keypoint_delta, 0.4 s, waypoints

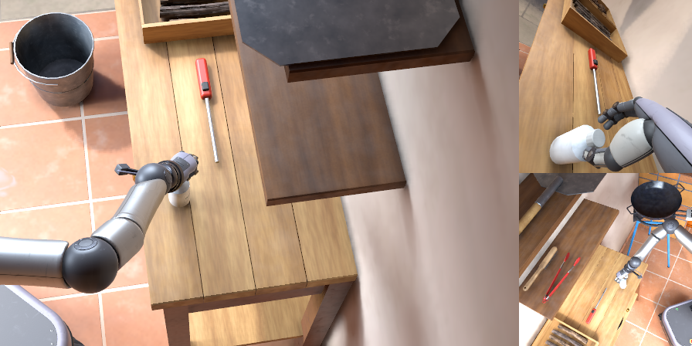R -74 1684 767, 0 100 1, 55 0 84, 37, tips 13 14 104, 20 64 105, 5 65 105, -8 34 55. Camera 1789, 5 91 42, 100 -6 0

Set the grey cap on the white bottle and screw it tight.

R497498497505500506495500492t500505500i500495500m500496500r500500499
